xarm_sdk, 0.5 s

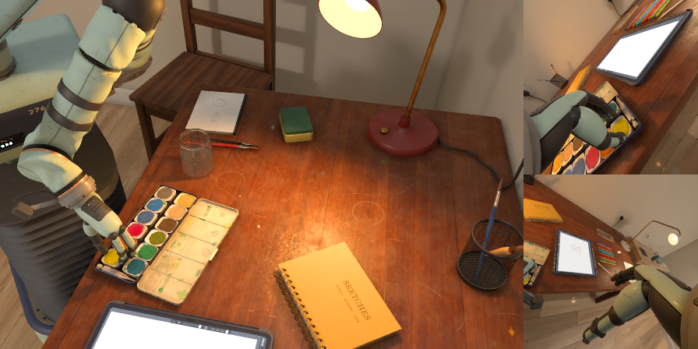R 466 -128 279, 0 0 -100, 100 0 0, 81, tips 13 -10 103, 18 89 104, 3 90 105. L 491 49 25, 5 -3 -100, -84 -54 -3, 29, tips 13 -19 104, 18 -60 105, 3 -61 105. Camera 1073 2 711, -61 38 -69, 54 84 -1
right.set_servo_cartesian([465.9, -128.5, 278.9, -179.9, 0.0, 90.0])
right.set_gripper_position(850)
right.move_thumb(12.6, -10.3, 103.3)
right.move_index(17.8, 89.0, 104.3)
right.move_middle(3.4, 89.6, 105.3)
left.set_servo_cartesian([490.7, 48.8, 24.6, -178.3, -3.0, -57.6])
left.set_gripper_position(306)
left.move_thumb(12.8, -19.3, 104.1)
left.move_index(17.9, -60.4, 105.3)
left.move_middle(3.0, -61.5, 105.3)

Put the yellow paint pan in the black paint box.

right.set_servo_cartesian([465.8, -128.6, 278.9, -179.9, 0.0, 90.0])
left.set_servo_cartesian([490.5, 48.7, 25.2, -178.2, -3.0, -57.7])
left.set_gripper_position(376)
left.move_thumb(12.5, -13.9, 104.5)
left.move_index(18.1, -61.6, 105.3)
left.move_middle(3.1, -62.2, 105.3)
